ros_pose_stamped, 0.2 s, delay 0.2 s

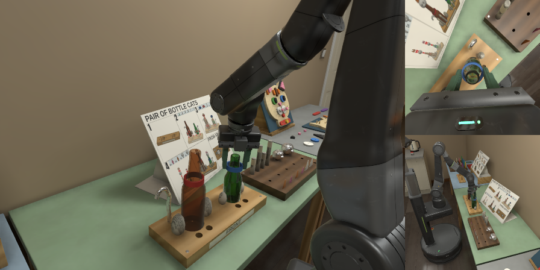R 382 -229 148, 11 -17 -98, -83 -55 0, 49. Base. Camera 124 390 483, 48 -80 -35, -85 -53 5
pose: {position: {x: 0.3822, y: -0.2289, z: 0.1477}, orientation: {x: 0.877, y: -0.470, z: 0.087, w: 0.049}}
gripper: {position: 0.0489}
base: {forward: 0.0000, left: 0.0000, turn_left: 0.000}

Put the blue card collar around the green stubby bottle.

pose: {position: {x: 0.3819, y: -0.2293, z: 0.1319}, orientation: {x: 0.877, y: -0.470, z: 0.088, w: 0.049}}
gripper: {position: 0.0461}
base: {forward: -0.0001, left: 0.0001, turn_left: 0.000}
